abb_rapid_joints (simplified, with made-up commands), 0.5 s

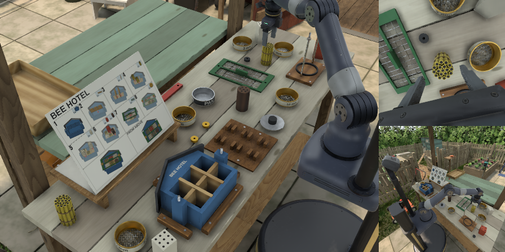R joints 36 58 39 0 82 -36, 569 -365 133, 0 -1 -100, 1 -100 1, 76. Torso joints 509. Base. Camera -121 1221 1139, 43 -60 -67, -81 -58 0
MoveAbsJ [35.6,58.4,39.0,-0.2,82.2,-36.0], v10, fine, tool0;
g_MoveTo 75.6;
Set_torso [509.0];
Set_base [0.0,0.0,0.0];

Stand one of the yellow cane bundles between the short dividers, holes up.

MoveAbsJ [35.8,60.0,40.8,0.3,78.7,-36.8], v50, fine, tool0;
Set_base [0.0,0.1,0.0];
